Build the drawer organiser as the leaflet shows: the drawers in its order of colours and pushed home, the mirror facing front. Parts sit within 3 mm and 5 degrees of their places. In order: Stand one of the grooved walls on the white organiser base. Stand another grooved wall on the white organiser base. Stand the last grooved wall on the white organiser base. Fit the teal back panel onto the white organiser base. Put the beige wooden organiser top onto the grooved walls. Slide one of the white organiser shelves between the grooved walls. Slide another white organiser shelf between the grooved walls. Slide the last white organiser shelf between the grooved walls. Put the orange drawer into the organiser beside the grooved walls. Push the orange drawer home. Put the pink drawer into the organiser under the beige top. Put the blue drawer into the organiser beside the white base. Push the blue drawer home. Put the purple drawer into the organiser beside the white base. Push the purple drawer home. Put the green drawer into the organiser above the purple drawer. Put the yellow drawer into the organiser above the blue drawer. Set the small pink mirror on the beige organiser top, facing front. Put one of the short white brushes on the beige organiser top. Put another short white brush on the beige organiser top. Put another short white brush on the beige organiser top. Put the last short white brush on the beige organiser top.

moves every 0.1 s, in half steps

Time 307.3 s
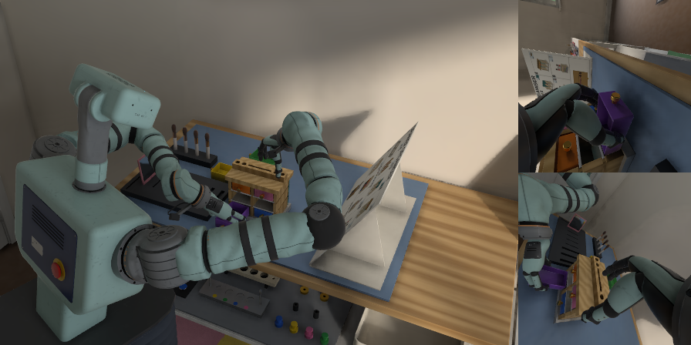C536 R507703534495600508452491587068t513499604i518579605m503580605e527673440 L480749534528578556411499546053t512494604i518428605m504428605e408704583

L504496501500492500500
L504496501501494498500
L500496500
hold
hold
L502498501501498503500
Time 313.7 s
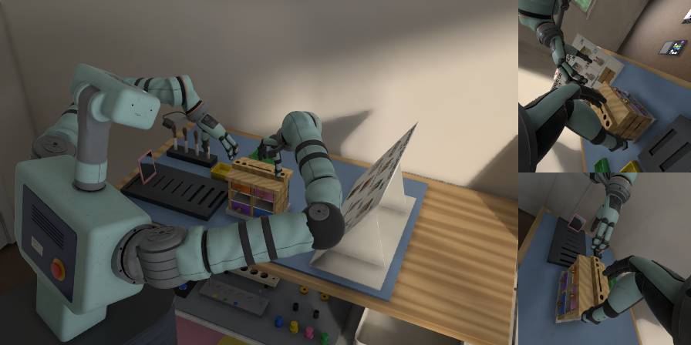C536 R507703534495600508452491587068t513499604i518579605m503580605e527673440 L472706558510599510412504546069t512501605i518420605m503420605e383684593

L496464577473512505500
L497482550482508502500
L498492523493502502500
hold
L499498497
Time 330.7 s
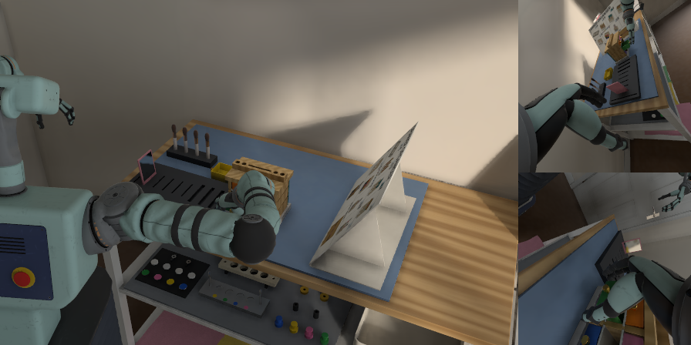C536 R484742529521591537412501548068t513499604i518580605m503580605e495678435 L353701582509600501402509483069t512501605i518420605m503420605e270685541

R524500529503512497500e512486532
R519498543505510498500
R514496539505510498500
R511494529
R509494522
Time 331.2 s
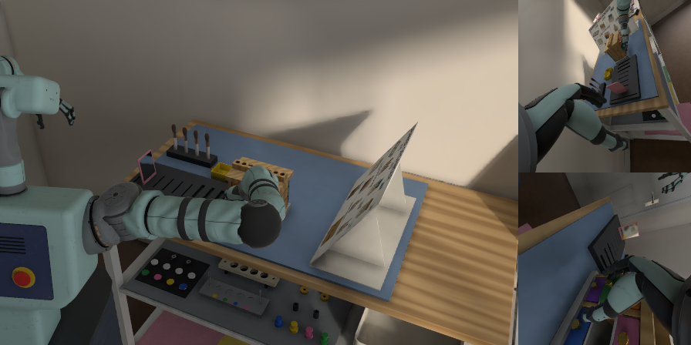C536 R489742539525589537416500555068t513499604i518580605m503580605e498676443 L354701582509600501402509483069t512501605i518420605m503420605e270685541

R505496515
R501496504501502498500
R495496490
R487498472
R482484462
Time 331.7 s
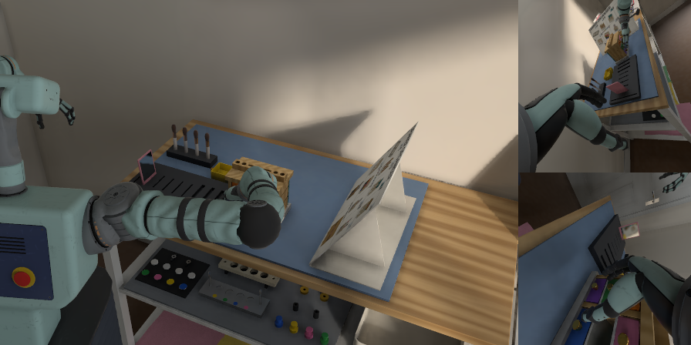C536 R488742537526589537417501555068t513499604i518580605m503580605e497676442 L354701582509600501402509483069t512501605i518420605m503420605e270685541

R484462462
R487460472
R492478487
hold
R500498500
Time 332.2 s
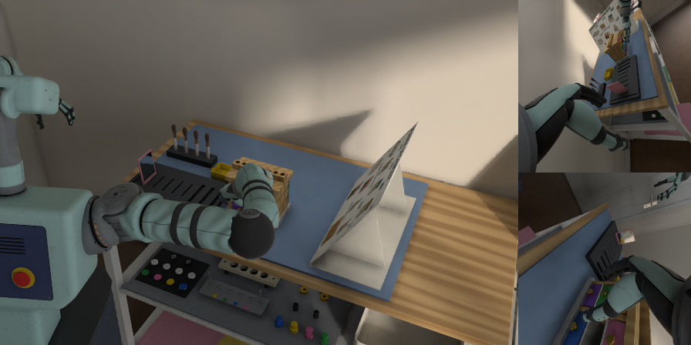C536 R486736532526589537417501555068t513499604i518580605m503580605e494675435 L353701582509600501402509483069t512501605i518420605m503420605e270685541

hold
R496486492496502501500t500497500i500503500m500503500
R491468484488506498500
R481446489478514496500
R471422503466524494500e509460541
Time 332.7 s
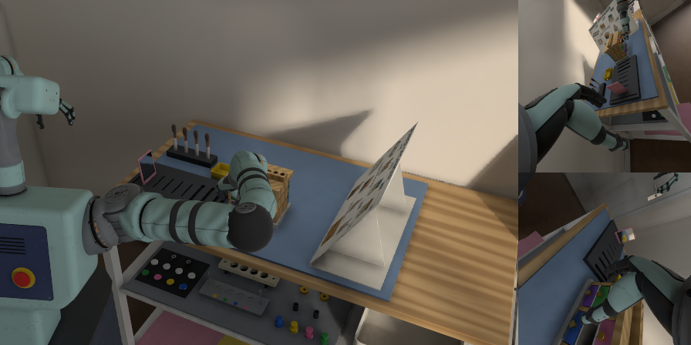C536 R483727530529593523421510561074t513496604i518583605m503582605e493671435 L354701582509600502402509483069t512501605i518420605m503420605e270685541

R465418532462534489500e523464586
R463432574465542486500
R463458606474548484500
R468482622485552482500
R473502626496556482500
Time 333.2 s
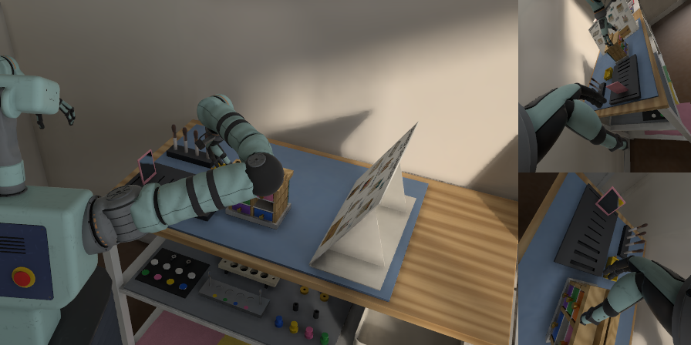C536 R475716554542589482457537583074t513496604i518583605m503583605e500667473 L354702583509600501402509483069t512501605i518420605m503420605e270685541

R476516623504556482500e472522658
R479528615512554485500e459518634
R482540606520554486500
R487552597527552488500
R492558588532550492500
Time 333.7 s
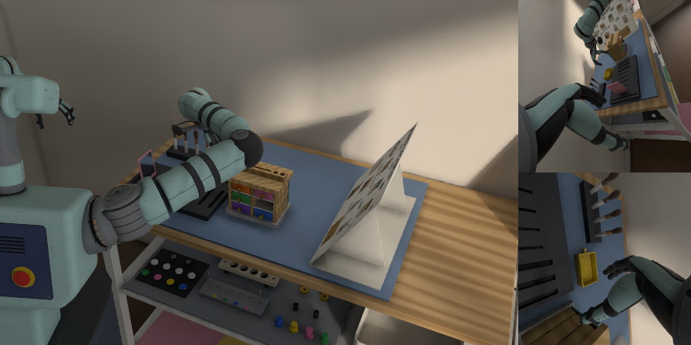C536 R471727585539588472510526596074t513496604i518583605m503583605e490674508 L353701582509600501402509483069t512501605i518420605m503420605e270685541

R495564575535548497500
R498570559536544500500
R502562543534536501500
R501544528525526500500
R502526513515514501500
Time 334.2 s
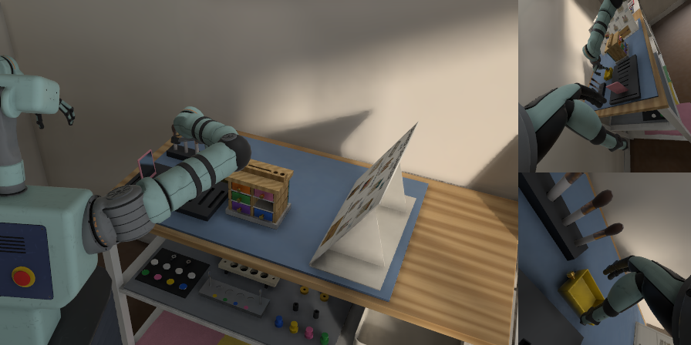C536 R471743599531594484543501590074t513496604i518583605m503583605e483684519 L353701582509600501402509483069t512501605i518420605m503420605e270685541

R501510503506504500500
hold
hold
hold
hold
R499512497
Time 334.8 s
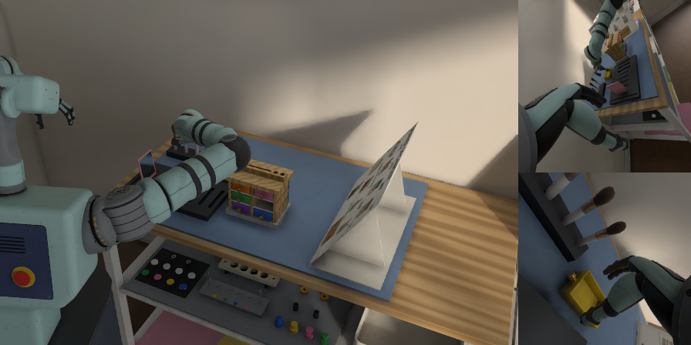C536 R471744599531594485543500590074t513496604i518583605m503583605e483685520 L353701582509600501402509483069t512501605i518420605m503420605e270685541

R499528497
R501532498
R501530498
R499522497
R499514497
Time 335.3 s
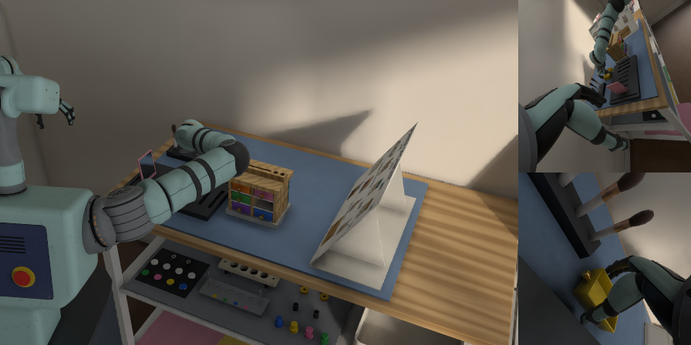C536 R471753599531594485543500590074t513496605i518583605m503583605e482689520 L353701582509600501402509483069t512501605i518420605m503420605e270685541

hold
hold
hold
Rt500505500i500494500m500495500
hold
hold
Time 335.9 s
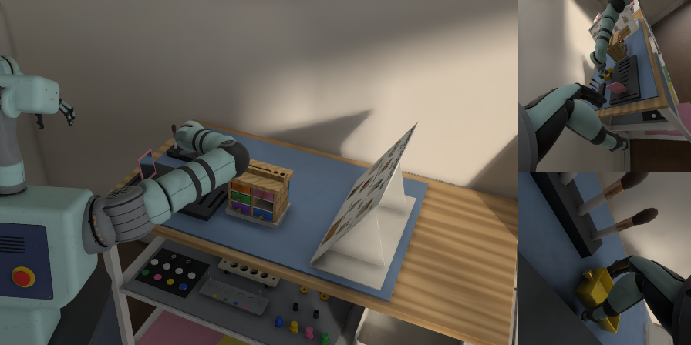C536 R471753599531594485543500590065t513500605i518577605m503579605e482690520 L353701582509600501402509483069t512501605i518420605m503420605e270685541

Rt500504500i500495500m500495500
Rt500504500i500494500m500495500
Rt500504500m500495500
Rt500504500i500495500m500495500
Rt500499500i500499500m500495500
Rt500499500m500500499
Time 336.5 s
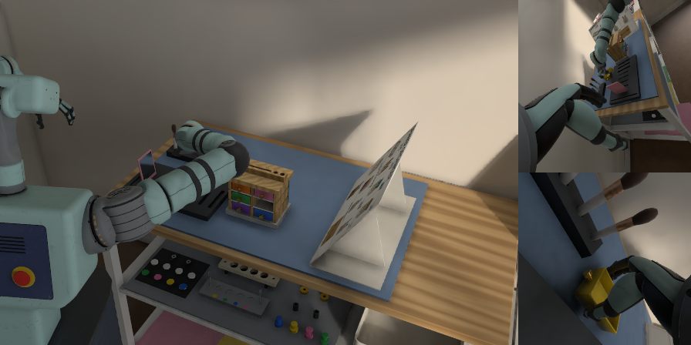C536 R471753599531594485543500590056t513504605i518572605m503572606e482690520 L353701582509600501402509483069t512501605i518420605m503420605e270685541

Rt500507500i500496500m500499499
Rt501515500i500491500m500498500
Rt501519499i500489500m500495500
Rt501517499m500494499
Ri499488499m500493499
R499494497
R499488497
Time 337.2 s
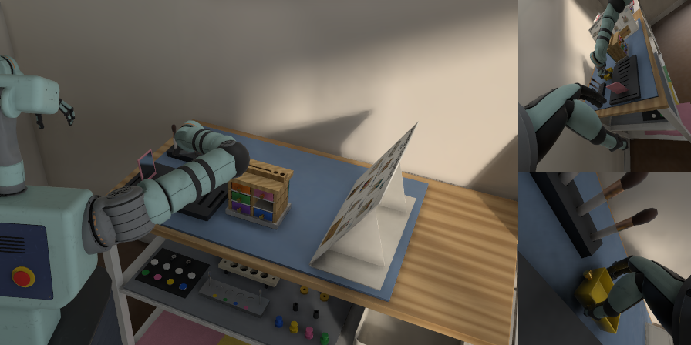C536 R471753599531594485543500590053t513505605i518571606m503571605e482690520 L353701582509600501402509483069t512501605i518420605m503420605e270685541

R499482497t500517499m500494499
R499478497
R499472497496498499500
R499466497489492496500
R501452496480482491500e488474509
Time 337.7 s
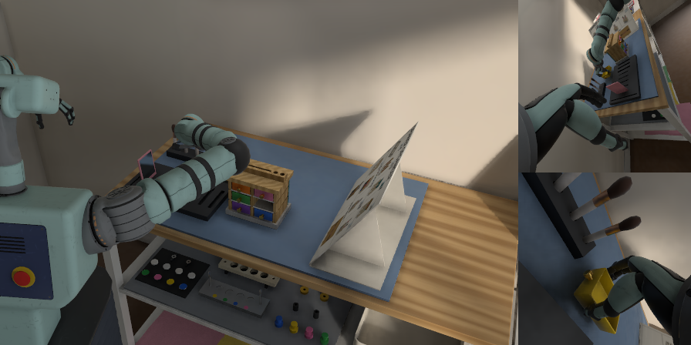C536 R471748599532593483542502591053t513505605i517571605m503571605e482687520 L353701582509600501402509483069t512501605i518420605m503420605e270685541

R505432493469472487500
R505416487463466485500
R506414477459462484500
R508414465459460484500
R509414450460460488500
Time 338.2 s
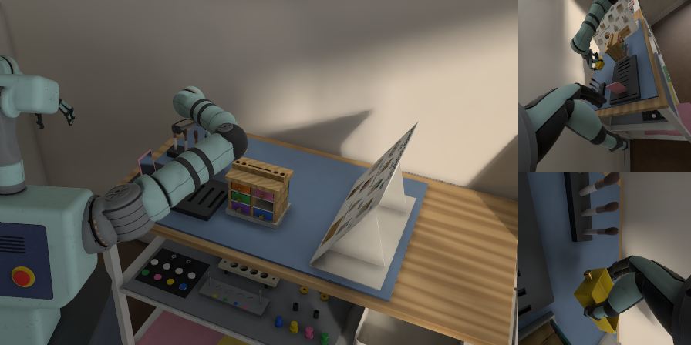C536 R473728595551580468515529595053t513505605i517570605m503571605e481676520 L353701582509600501402509483069t512501605i518420605m503420605e270685541

R508416429461462495500
R509422408465466503500
R508432393472472513500
R506444381481478525500
R506458373490480535500
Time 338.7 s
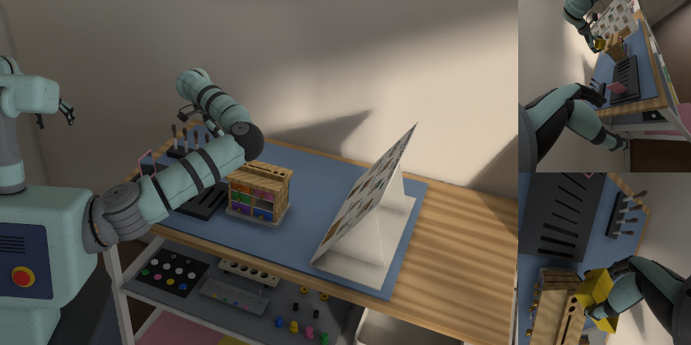C536 R475707568559573466479555581053t513505605i517570605m503571605e492666501 L353701582509600501402509483069t512501605i518420605m503420605e270685541

R508470367498482542500
R512484364506482542500
R515498366511478542500
R522516370516472539500e495516316
R532534378520466534500e475534324
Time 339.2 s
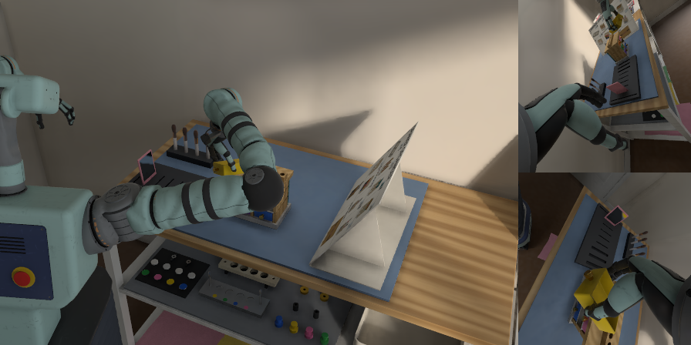C536 R479706532534593485443533575053t513505605i517570605m503571605e498667453 L353701582509600501402509483069t512501605i518420605m503420605e270685541

R541558400522458527500e466550356
R549578428523454519500e471558403
R550592460525454513500e484560450
R548600491526454509500e500556487
R537588509526462505500e509544512
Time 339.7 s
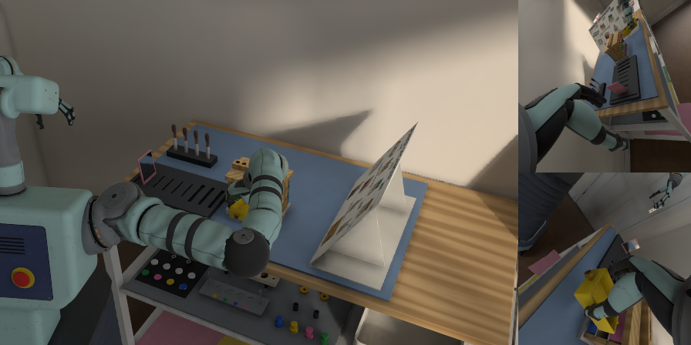C536 R491729517516597520412505547053t513505605i517570605m503571605e492683429 L353701582509600501402509483069t512501605i518420605m503420605e270685541

R523560512521474501500e509520516
R512532508513486500500e508504513
R504510501e504496506
R499498497
R498494499501500498500
